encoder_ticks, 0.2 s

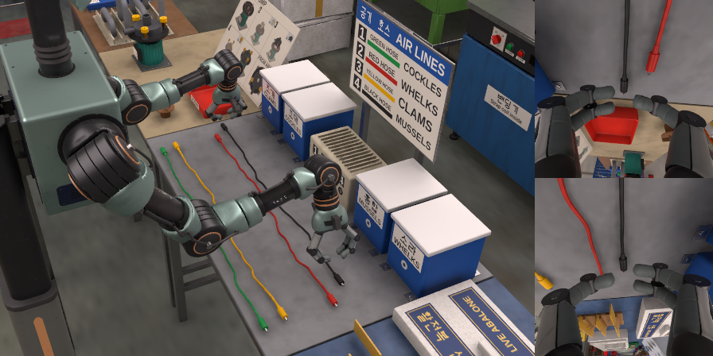R joints 29 -11 72 -27 -99 1, 578 -223 59, 5 -29 -95, 100 0 5, 22, tips 0 -20 129, 12 19 130, -12 19 130. L joints 31 21 66 2 -92 -10, 575 476 58, 5 29 -96, -100 1 -5, 22, tips 0 20 129, 12 -19 130, -12 -19 130. Torso joints 821. Base. Camera -55 -1173 1202, 34 71 -62, 91 -42 0
2379,1926,2870,1741,921,2055,22,0,-20,129,12,19,130,-12,19,130,2398,2285,2798,2067,998,1935,22,0,20,129,12,-19,130,-12,-19,130,821,0,0,2048

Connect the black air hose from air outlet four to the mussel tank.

2377,1933,2855,1748,938,2060,22,0,-20,128,12,19,130,-12,19,130,2404,2283,2768,2064,1021,1939,22,0,20,130,12,-19,130,-12,-19,130,821,0,0,2048
